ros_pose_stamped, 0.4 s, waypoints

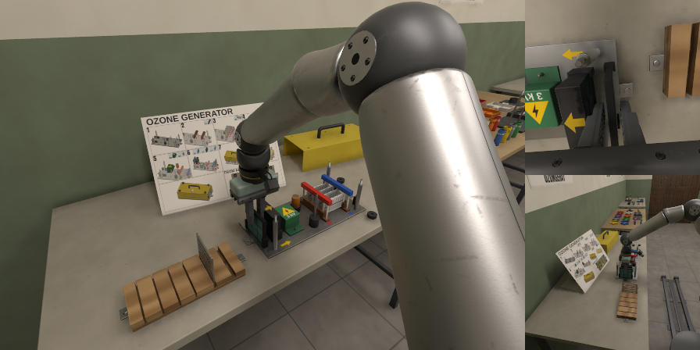R 601 -142 74, -1 0 -100, 0 100 0, 18. Base. Camera 135 119 511, 74 -45 -51, -53 -85 -1
pose: {position: {x: 0.6007, y: -0.1416, z: 0.0736}, orientation: {x: 0.002, y: -1.000, z: -0.002, w: 0.003}}
gripper: {position: 0.0180}
base: {forward: 0.0000, left: 0.0000, turn_left: 0.000}

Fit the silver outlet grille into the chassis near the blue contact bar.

pose: {position: {x: 0.5998, y: -0.1398, z: 0.0966}, orientation: {x: 0.002, y: -1.000, z: -0.002, w: 0.003}}
base: {forward: 0.0000, left: -0.0001, turn_left: 0.000}
